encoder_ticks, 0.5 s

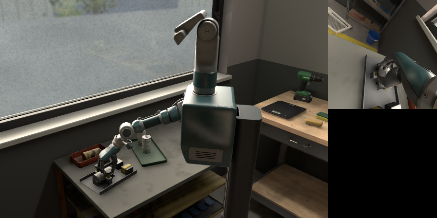R joints 15 58 -38 91 68 -38 -19, 497 -293 896, -1 -1 -100, 84 54 -1, 20, tips 15 30 124, 24 64 125, 6 65 125, -10 41 58, -21 39 53. Torso joints 875. Base. Camera 31 973 1800, 14 -91 -39, -99 -16 1
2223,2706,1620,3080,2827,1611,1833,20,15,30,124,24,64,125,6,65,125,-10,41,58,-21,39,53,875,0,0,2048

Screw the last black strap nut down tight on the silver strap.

2091,2536,1797,3204,2215,1369,2565,5,15,43,121,23,60,124,6,59,123,-10,42,56,-21,40,52,874,0,0,2048
